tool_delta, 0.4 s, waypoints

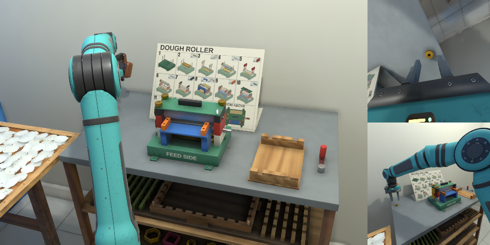R -328 672 1394, 0 100 0, -82 0 57, 41. Base. Camera 737, -3 50 86, 100 5 0

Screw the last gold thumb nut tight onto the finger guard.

R498501548500500499500 B500500500
